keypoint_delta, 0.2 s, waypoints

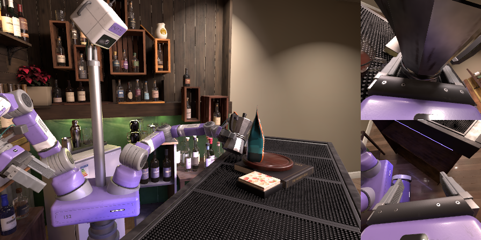R -397 258 591, 70 68 22, 32 -3 -95, 94. L 287 253 1034, 52 9 -85, -72 -49 -49, 84. Camera 360, 0 15 99, 100 1 0

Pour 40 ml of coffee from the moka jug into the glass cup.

R499500500500500500501500500 L499499500508503505493494495
